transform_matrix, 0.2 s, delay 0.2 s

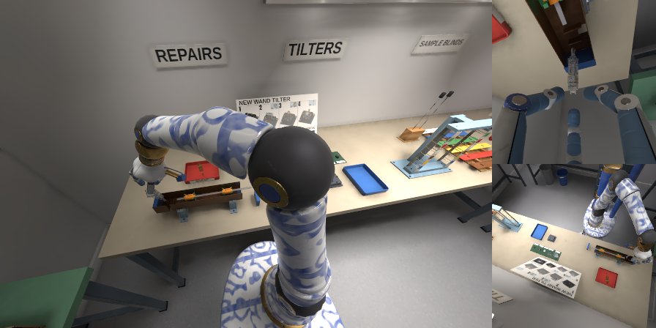R 407 384 1020, 15 42 -89, -66 72 23, 31, tips 0 -24 146, 20 12 147, -20 11 147. Base. Head -11 46. Camera 19 135 1460, 68 -14 -72, -20 -98 0
matrix: -0.738 -0.657 0.153 0.407 -0.551 0.718 0.425 0.384 -0.389 0.229 -0.892 1.020; gripper: 0.031; thumb: 0.000 -0.024 0.146; index: 0.020 0.012 0.147; middle: -0.020 0.011 0.147
base: 0.000 0.000 0.000
head: -0.200 0.798

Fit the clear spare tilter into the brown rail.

matrix: -0.737 -0.658 0.155 0.412 -0.548 0.716 0.432 0.397 -0.395 0.234 -0.889 0.991; thumb: 0.000 -0.023 0.147; index: 0.020 0.011 0.147; middle: -0.020 0.012 0.147
